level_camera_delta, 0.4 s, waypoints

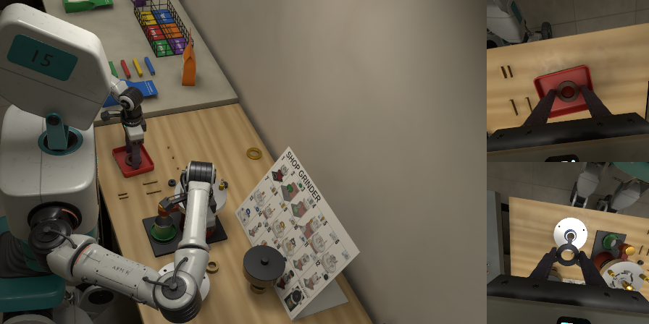R 12 1207 919, 0 100 0, -38 -1 92, 57. L -219 1411 1423, 0 100 0, -38 0 92, 68. Base. Camera 1434, 8 70 71, 99 -12 0

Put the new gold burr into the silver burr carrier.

R500499500500500500490 L531465506501500496504 B500500500
